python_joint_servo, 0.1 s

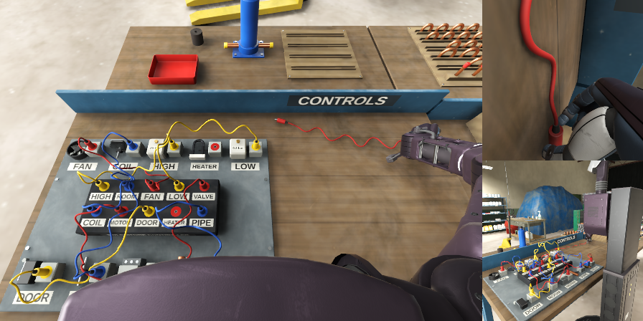R joints 61 55 -114 52 9 -41 65, 491 -602 12, -12 -79 -60, 99 -15 0, 15, tips 13 20 104, 13 59 106, 5 36 62, -9 33 56, -18 33 50. Torso joints 730. Base. Head 0 62. Camera 115 -4 612, 47 0 -88, 0 -100 0
arm.servo_j([1.069, 0.967, -1.992, 0.913, 0.162, -0.721, 1.138])
arm.gripper.move(0.015)
arm.move_thumb(0.013, 0.020, 0.104)
arm.move_index(0.013, 0.059, 0.106)
arm.move_middle(0.005, 0.036, 0.062)
arm.move_ring(-0.009, 0.033, 0.056)
arm.move_little(-0.018, 0.033, 0.050)
torso.move(0.730)
base.move(0.000, 0.000, 0.000)
head.move(-0.001, 1.083)

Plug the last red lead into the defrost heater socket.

arm.servo_j([1.069, 0.968, -1.992, 0.915, 0.161, -0.722, 1.138])
arm.gripper.move(0.008)
arm.move_thumb(0.013, 0.024, 0.104)
arm.move_index(0.013, 0.053, 0.106)
arm.move_little(-0.017, 0.033, 0.049)
head.move(0.002, 1.082)
